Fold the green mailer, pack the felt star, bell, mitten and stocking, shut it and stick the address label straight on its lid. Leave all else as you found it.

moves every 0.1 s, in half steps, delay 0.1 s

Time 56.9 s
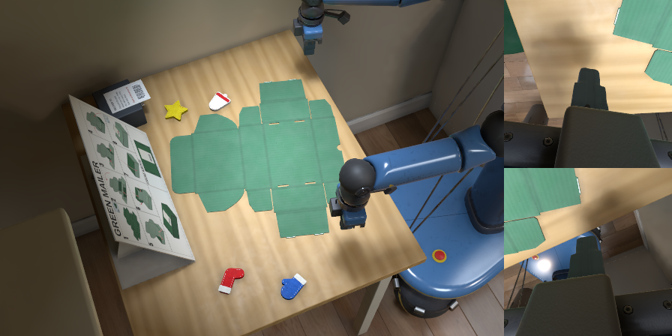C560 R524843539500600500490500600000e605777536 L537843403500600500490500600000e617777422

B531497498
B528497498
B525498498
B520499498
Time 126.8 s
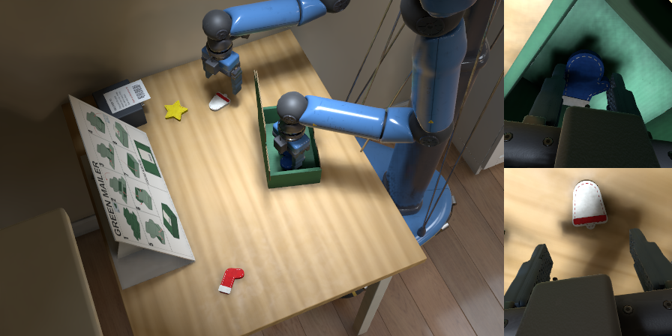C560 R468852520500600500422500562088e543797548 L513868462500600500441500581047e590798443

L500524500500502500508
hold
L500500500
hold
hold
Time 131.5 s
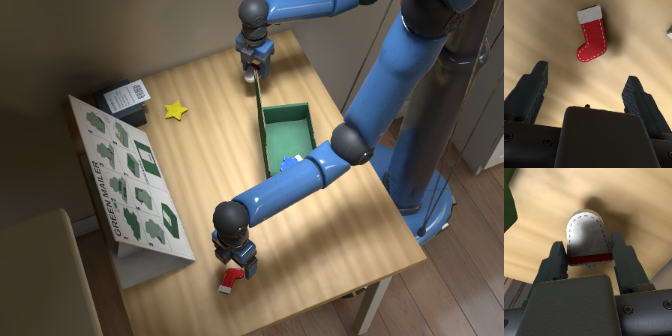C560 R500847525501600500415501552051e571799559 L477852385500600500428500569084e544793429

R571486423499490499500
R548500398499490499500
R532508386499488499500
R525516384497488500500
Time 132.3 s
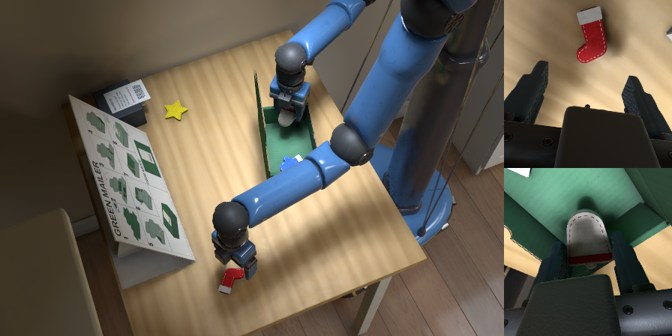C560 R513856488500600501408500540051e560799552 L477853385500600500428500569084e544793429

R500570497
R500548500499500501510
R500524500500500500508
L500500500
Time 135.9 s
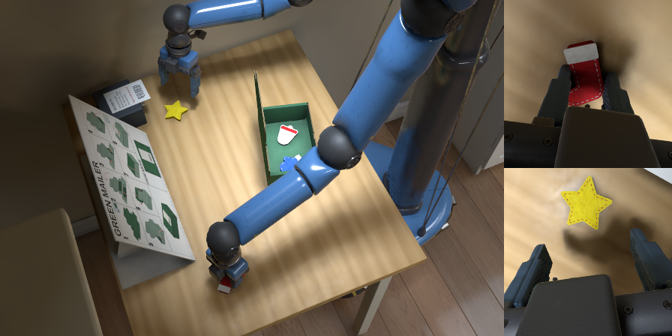C560 R437854518490598481412501548090e520789546 L472871382500600500428500569037e536789424

L511458509
L535456530501500501500
L561462553
L580472568504500502500
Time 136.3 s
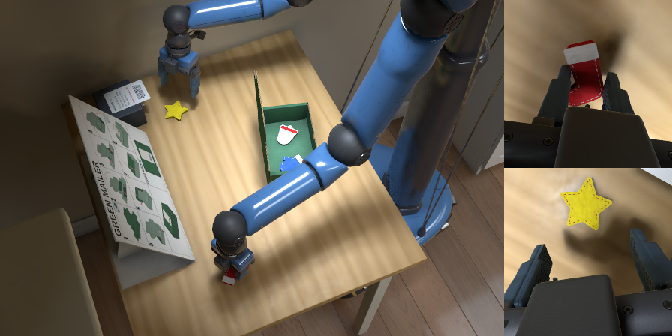C560 R437854518490598481412501548090e520789546 L482861390498600500428499569037e547795431

L588476574
L589478576504502502500
L588478577
L586476579503500500500
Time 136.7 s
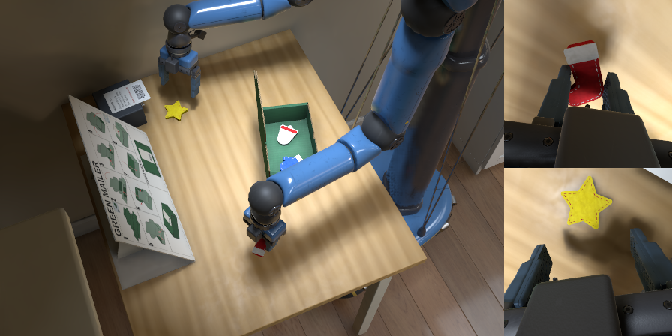C560 R437854518490598481412501548090e520789546 L499856405497600502429496570037e569799445

L585474583
L576474588
L563476594
L537480604
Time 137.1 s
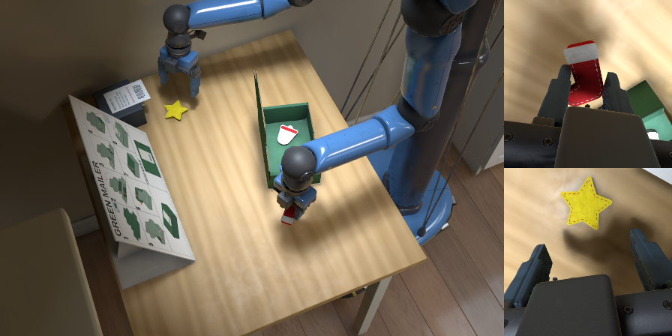C560 R437854518490598481412500548090e520789546 L516850427497600503428496570037e590798455

L513484614500500497500
L498490617
L491498616500500497500
L485518610499498499500
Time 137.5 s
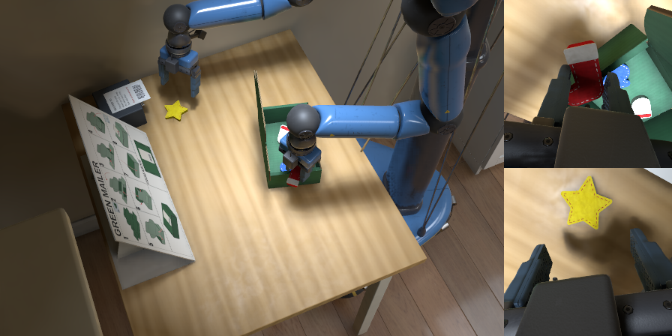C560 R437854518490598481412500548090e520789546 L516848449499600501428498570037e596796447

L485540597499498499500
L489562560
L496576525501500499500
L498566507
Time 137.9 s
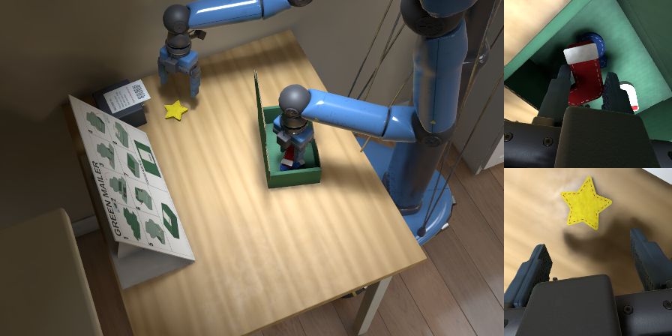C560 R437854518490598481412500548090e520789546 L514861463500600500428500569037e591798443

L500546500500500500510
L500524500499500501508
L500508500
hold
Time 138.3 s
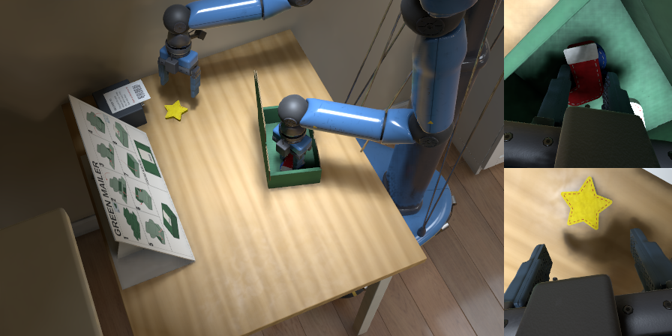C560 R437854518490598481412500548090e520789546 L514867463500600499428500569045e590798443

hold
hold
L500496500
L500478500
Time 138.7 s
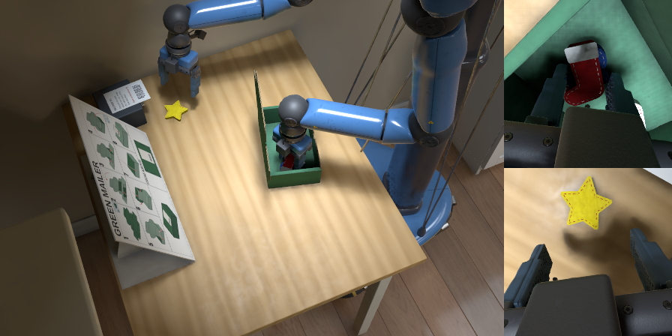C560 R437854518490598481412500548090e520789546 L514867463500600499428500569045e590798443

R497502497 L501454499
R490516485 L506434492
R480532472 L515424478
R474550465 L533438449
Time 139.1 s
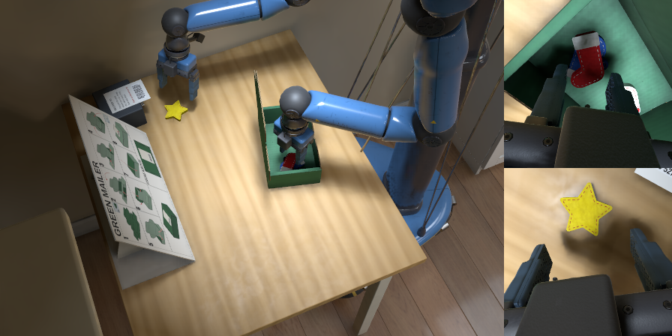C560 R434858515491598481412501548090e516786544 L515854461499600500428500569045e593797443

R474558465 L545458425
R486552478 L550472421
R497538494500500500460 L547478429
R501520501500500500460 L537484445
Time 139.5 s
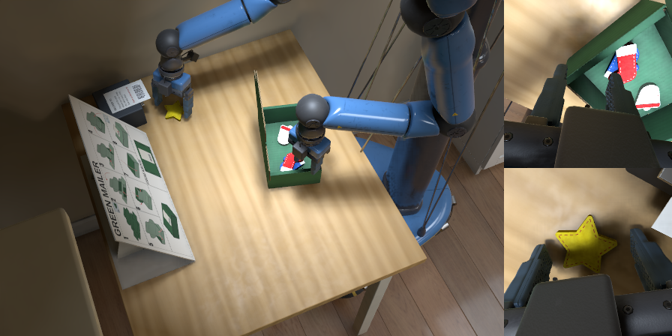C560 R431869510491598481412501548090e507779540 L525846445500600500428500569045e605794449

R499506501500500503460 L526490463
R499502501501500501460 L512496481
R500500500500500500460
R500500500500500500490
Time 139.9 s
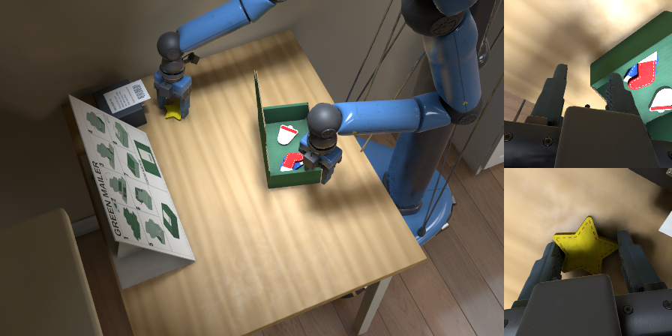C560 R431870510490598481412500548063e506779540 L529845440500600500428500569045e607792454

R500500500500500500490
R500500500500500500490
hold
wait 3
R504478502
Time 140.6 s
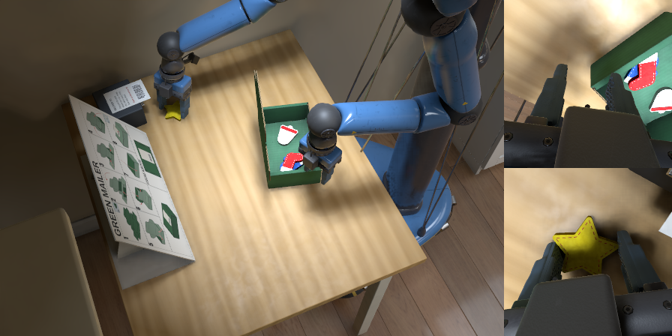C560 R431870510490598482412500548063e506779540 L529845440500600499428500569045e607793453

R510456505
R532452512
R557456519500502500500
R578460527
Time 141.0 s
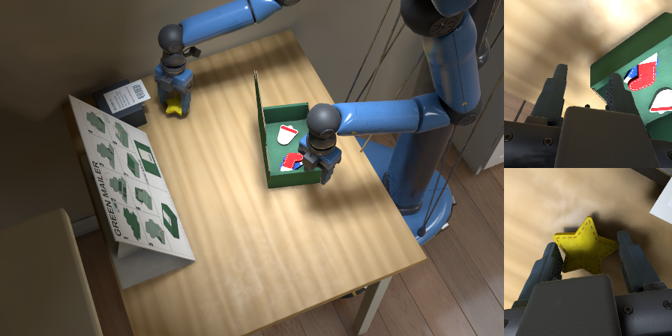C560 R435862512490598482412500548063e520788543 L528845440500600500428500569045e607793453

R594460534501502499500
R606464534 L501500499
R610468536
R612472532
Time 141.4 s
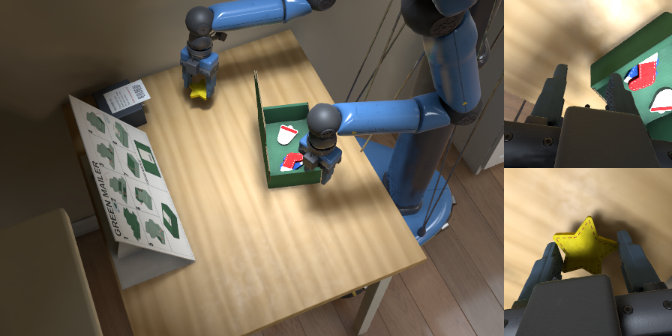C560 R457853519489598483413499549063e543797550 L529845439500600500428500569045e607792454

R613474528
R615476515
R618476500
R617478487
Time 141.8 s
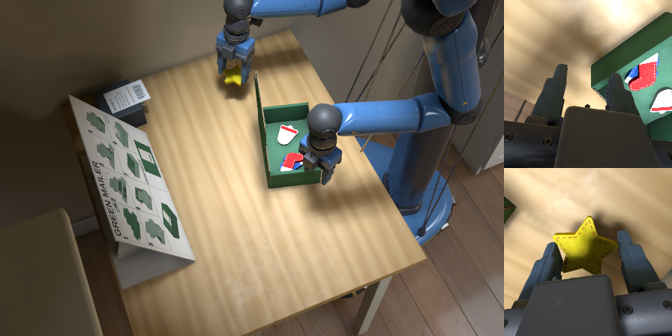C560 R482847523489598483413499549063e567799556 L529845439500600500428500569045e607792454

R615480478
R596486454
R568500420
R541510396499498499500
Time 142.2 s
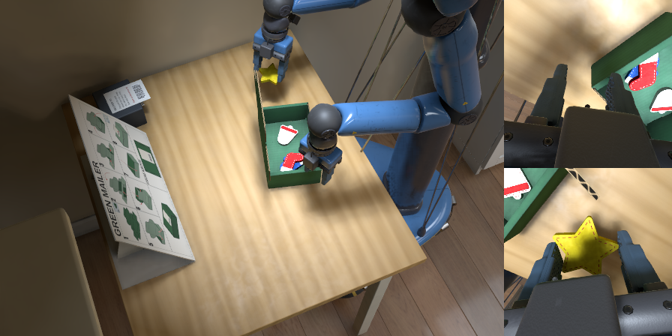C560 R504843516489598483413499549063e578798565 L529845439500600499428500569045e607792453

R524516385
R515526385496498498500
R515542393
R512560420
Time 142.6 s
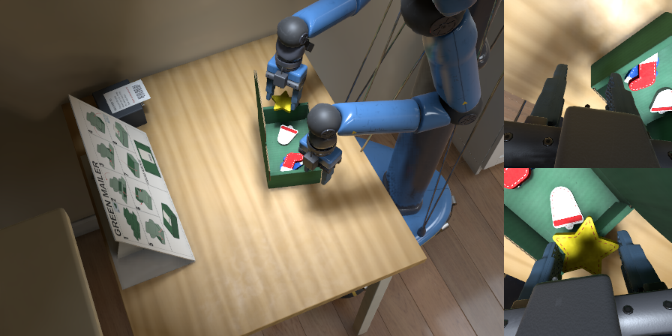C560 R510850489490598482412500548063e567799560 L528845439500600499428500569045e607792453

R508576458
R504574486
R500558497
R500536500500500500510
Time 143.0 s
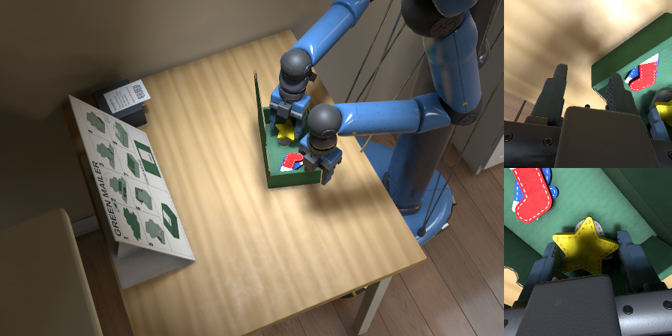C560 R511864483490598482412500548063e564800557 L529845439500600499428500569045e607792454

R500514500500500500508
hold
hold
R500500500
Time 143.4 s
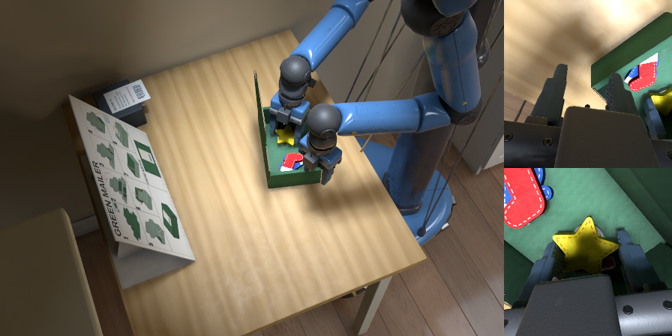C560 R511867483490598482412500548067e564800557 L529845439500600500428500569045e607792454

hold
R500488500
R500464500
R500442500
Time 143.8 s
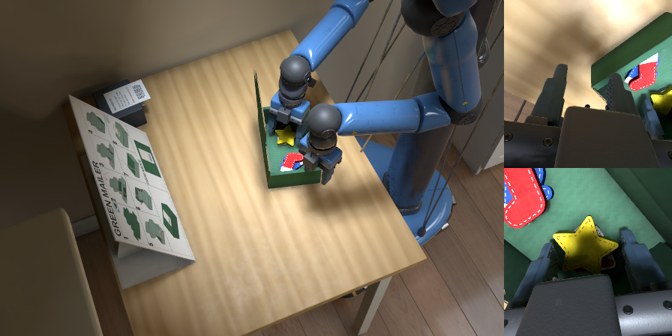C560 R510863483490598481412500548071e565799558 L529845439500600499428500569045e607792454

R500426500
R500428500
R500442500
R500464500
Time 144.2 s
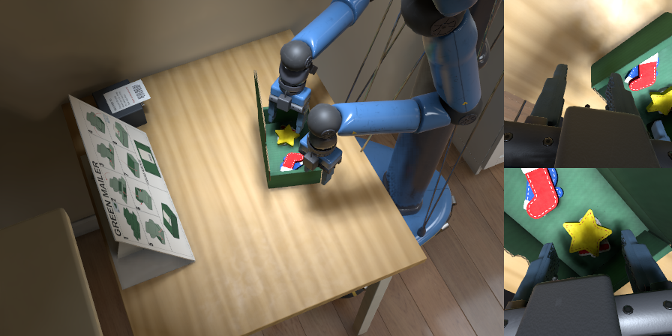C560 R511849483490598481412500548071e564800558 L529845439500600500428500569045e607792454

R500486500
hold
hold
B498501500
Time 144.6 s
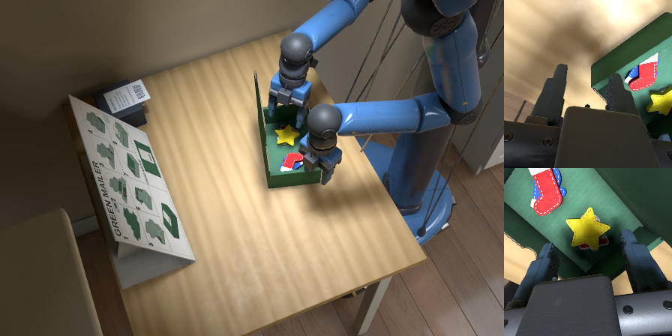C560 R511846483490598482412500548071e564800557 L529845439500600499428500569045e607792454

B491505500
R501498499 B482510500
B473514500
L509498498501500501500 B466518499
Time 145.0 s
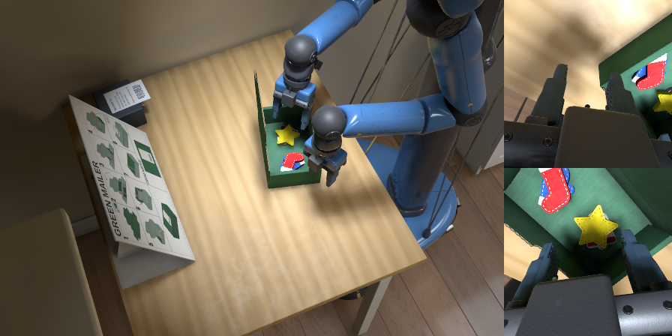C560 R519846480491598481412501548071e572800554 L537845436500600499428501569045e615792450

B460521499
B456523499
B455524500
B457524500
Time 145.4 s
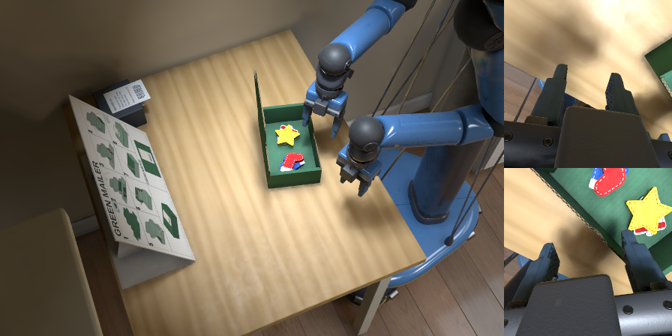C560 R541846471490598482412500548071e592800546 L559845427500600500428500569045e635792442

B460522500
B464519499
B471515499
B479511500
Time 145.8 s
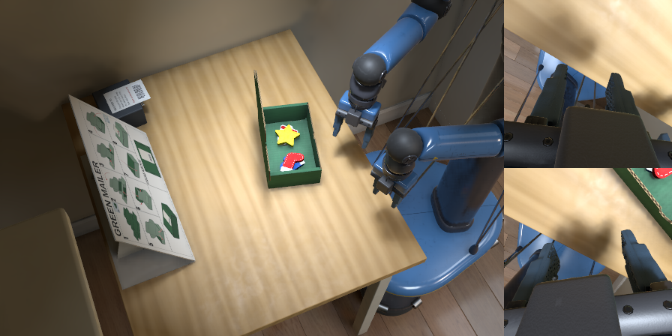C560 R557846464490598482413500548071e609800539 L575845420499600500428499570045e651792435

B487507500
hold
hold
R478496520500496500465 L477498502499514501491 B500500500
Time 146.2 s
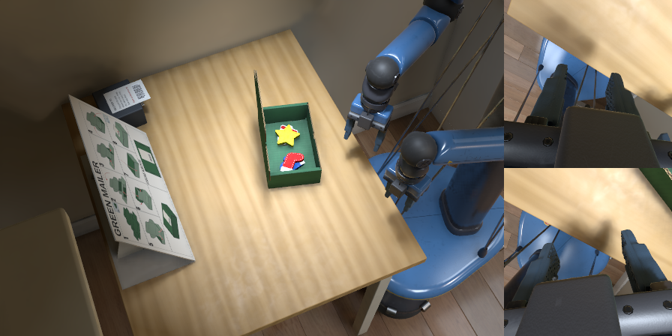C560 R558846464490598482412500548071e612800537 L576845420499600500429500571045e655792433

R461488540500490503500 L460494503498532504500
R449480557501486504500 L449488503500546506500
R435474571503484506500 L438486502498556507500
R423472582501482507500 L426486504497562508500
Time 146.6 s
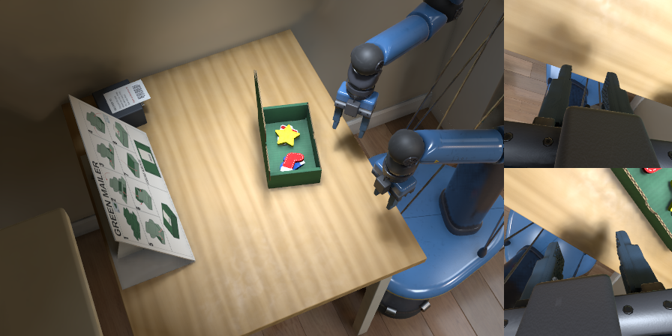C560 R547842476489598481408498540046e614799537 L565843420495600500455498589036e646796431

R416472586501480507500 L419486505498566510500
R414474587503480506500 L416486505498568510500
R413476589503480506500 L419486505497568508500
R411480587503478506500 L420484507498566510500
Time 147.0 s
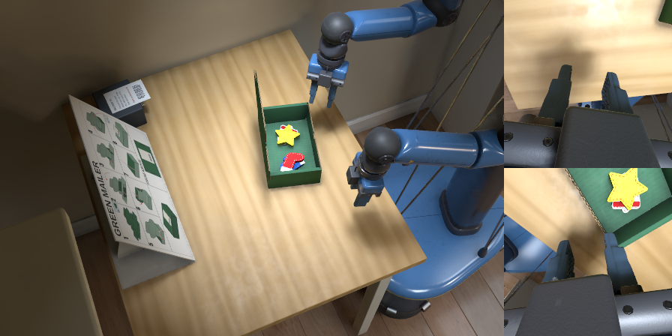C560 R529836495488597479403494525036e608800534 L547840421489599502505499600036e631799428

R410484583504476507500 L422484505498566510500
R406486578504476507500 L422484505498568510500
R401488572503474506500 L420484507498568510500
R399488555503474506500 L420484507497568511500
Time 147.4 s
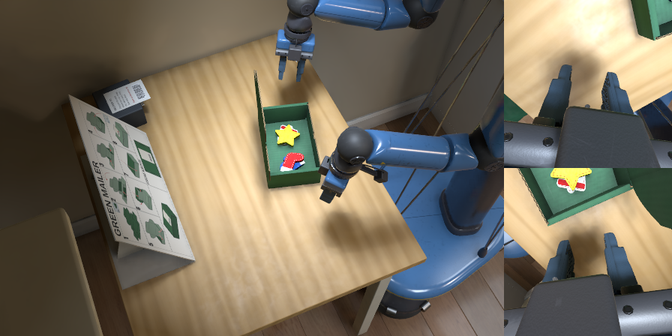C560 R505833514488597478401488503036e592798533 L527836423484598509560503580036e615799427

R406486536504476504500 L423486507498568510500
R424488517503482503500 L423486507497566508500
R447490504503488503500 L425484506498566510500
R474494501503494503500 L429484504498564510500
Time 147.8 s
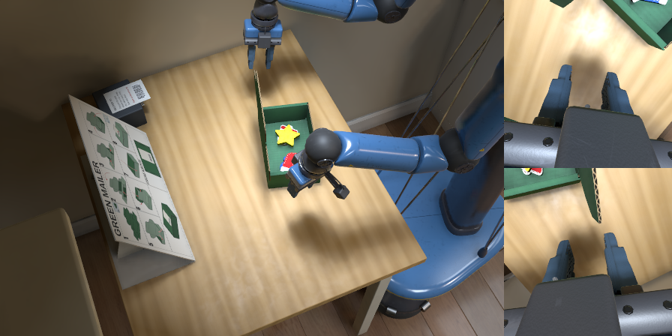C560 R490831518489597478401487490036e575792533 L510833425483597516591509540036e598797425

L437486505498556510500
R501498499499500501500 L450488504498544507500
L464490502498532504500
L481494503498518504500
